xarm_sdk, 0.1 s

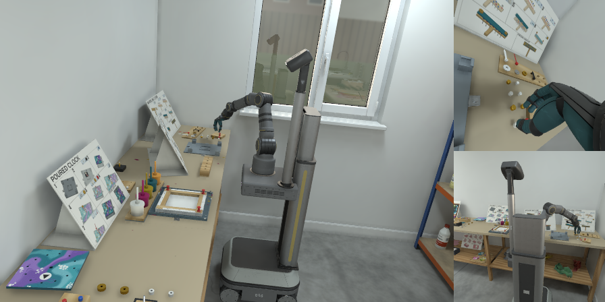R 365 -411 906, 2 0 -100, 66 -75 2, 23, tips 12 21 104, 18 57 105, 3 58 105. Base. Camera 227 1973 1625, 2 -94 -34, -99 -6 9
arm.set_servo_cartesian([365.2, -410.9, 906.5, 179.1, -0.7, 41.2])
arm.set_gripper_position(247)
arm.move_thumb(12.4, 21.2, 104.2)
arm.move_index(18.2, 56.9, 105.2)
arm.move_middle(3.2, 57.5, 105.4)
base.move(0.0, 0.0, 0.0)

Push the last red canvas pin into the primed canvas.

arm.set_servo_cartesian([353.3, -474.7, 904.6, 179.5, -0.1, 33.9])
arm.set_gripper_position(249)
arm.move_thumb(12.4, 20.6, 104.1)
arm.move_index(18.2, 56.5, 105.1)
base.move(0.1, -0.2, 0.0)
